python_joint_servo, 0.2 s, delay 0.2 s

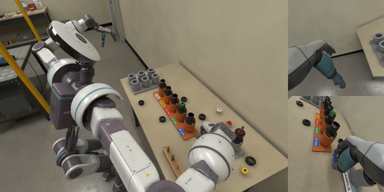R joints 91 105 -79 115 116 -41 -45, 498 -553 75, 0 0 -100, 77 64 0, 23, tips 21 36 153, 34 80 154, 9 80 154. L joints 95 96 -47 110 89 -70 16, 603 587 330, 0 0 -100, -100 0 0, 119, tips 22 14 152, 30 -130 154, 6 -130 154. Torso joints 386. Camera -47 -740 916, 44 59 -68, 74 -66 -10
right.servo_j([1.592, 1.830, -1.385, 2.000, 2.026, -0.708, -0.794])
right.gripper.move(0.023)
right.move_thumb(0.021, 0.036, 0.153)
right.move_index(0.034, 0.080, 0.154)
right.move_middle(0.009, 0.080, 0.154)
left.servo_j([1.653, 1.679, -0.812, 1.917, 1.547, -1.219, 0.285])
left.gripper.move(0.119)
left.move_thumb(0.022, 0.014, 0.152)
left.move_index(0.030, -0.130, 0.154)
left.move_middle(0.006, -0.130, 0.154)
torso.move(0.386)

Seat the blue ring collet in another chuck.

right.servo_j([1.659, 1.852, -1.227, 2.068, 1.993, -0.876, -0.619])
right.gripper.move(0.008)
right.move_thumb(0.022, 0.048, 0.150)
right.move_index(0.033, 0.074, 0.153)
right.move_middle(0.009, 0.075, 0.152)
left.servo_j([1.654, 1.678, -0.811, 1.916, 1.548, -1.219, 0.284])
